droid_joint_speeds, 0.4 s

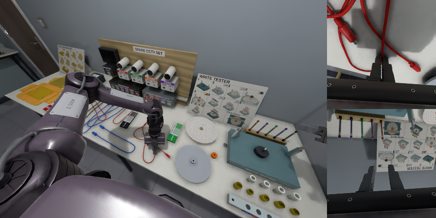R joints 43 96 -36 119 -42 -3 102, 554 -361 315, 76 20 -61, -26 97 0, 26. L joints 89 43 -121 101 -64 17 -12, 352 185 16, -38 -15 -91, 38 -93 0, 2. Torso joints 745. Base. Head 24 46. Camera 129 31 657, 63 28 -72, 41 -91 0

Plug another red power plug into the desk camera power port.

[0.00, 0.00, 0.00, 0.00, 0.00, 0.00, 0.00, 0.76, 0.00, -0.01, 0.00, -0.01, 0.00, 0.00, 0.00, 0.76, 0.000, 0.000, 0.000, 0.000, 0.00, 0.00]
